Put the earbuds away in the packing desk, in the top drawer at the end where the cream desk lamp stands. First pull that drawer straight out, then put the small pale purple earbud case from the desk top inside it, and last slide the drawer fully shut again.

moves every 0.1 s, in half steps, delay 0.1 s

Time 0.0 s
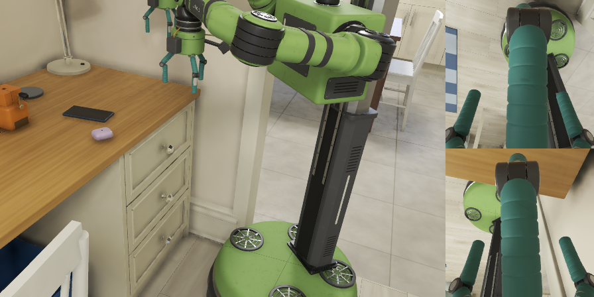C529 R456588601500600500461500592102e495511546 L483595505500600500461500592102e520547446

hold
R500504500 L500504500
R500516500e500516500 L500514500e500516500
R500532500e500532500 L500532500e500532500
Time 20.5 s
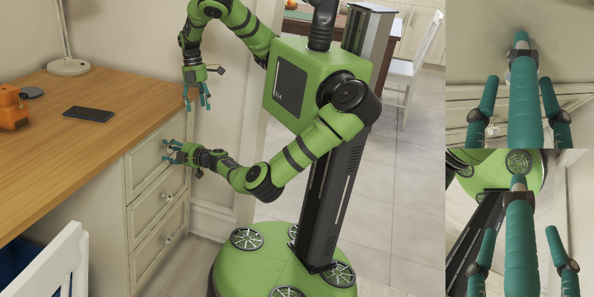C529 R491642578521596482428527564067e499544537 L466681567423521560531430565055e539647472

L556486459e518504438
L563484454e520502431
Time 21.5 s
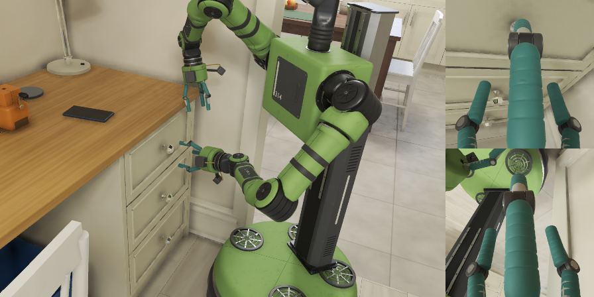C529 R491642578521596482428527564067e499544537 L481677556423521560531430565077e545648456

hold
L500500500
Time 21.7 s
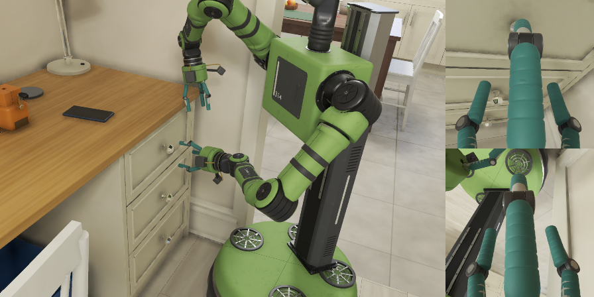C529 R491642578521596482428527564067e499544537 L481677555423521560531430565077e545648456

hold
hold
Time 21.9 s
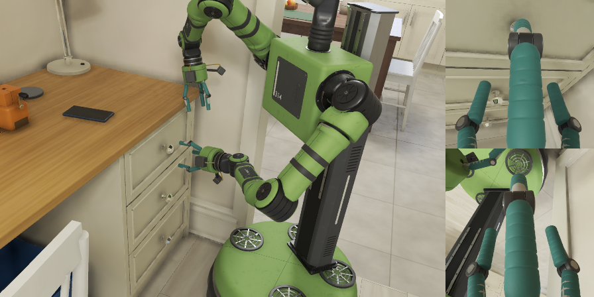C529 R491642578521596482428527564067e499544537 L481677555423521560531430565077e545648456

hold
hold
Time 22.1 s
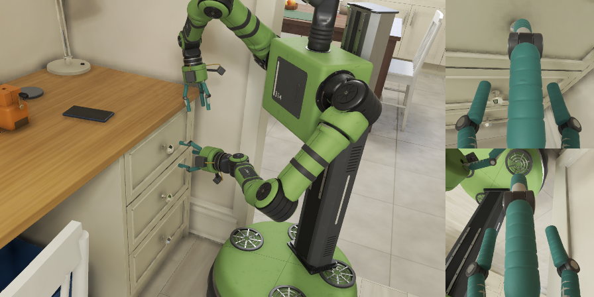C529 R491642578521596482428527564067e499544537 L481677555423521560531430565077e545648456

done
